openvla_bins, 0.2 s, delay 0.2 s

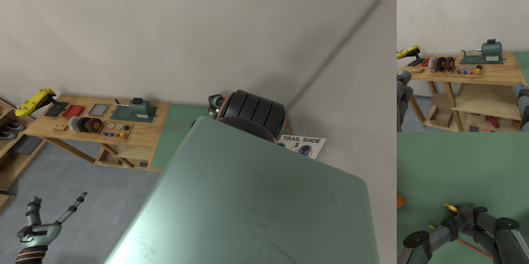R 107 -75 1039, 0 54 84, -71 59 -38, 0, tips 0 -2 143, 12 3 146, -12 2 145. L -538 260 515, -20 -71 68, 97 -2 26, 126, tips 0 75 145, 12 -74 147, -12 -74 147. Base. Head -62 57. Camera 1649, 0 -54 -84

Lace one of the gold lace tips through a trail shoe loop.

128 121 120 128 128 128 0 128 128 128 128 128 128 128 128 128 128 128 128 128 128 128 255 128 128 128 128 128 128 128 128 128 128 128 128 128 128
